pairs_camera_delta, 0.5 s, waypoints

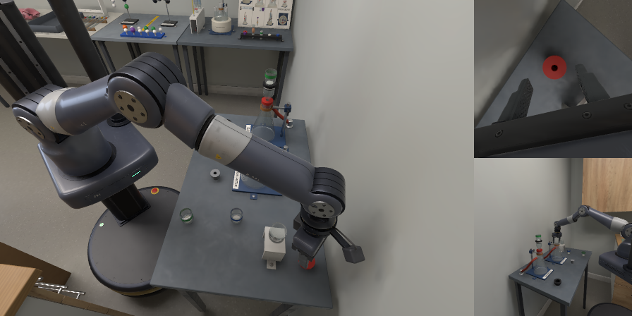R 181 225 521, 14 74 66, -67 56 -49, 62. Camera 627, 1 -66 -75

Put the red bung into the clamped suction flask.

position x=+3 y=+38 z=+35 rotation rx=+0.0 ry=+0.1 rz=+0.0
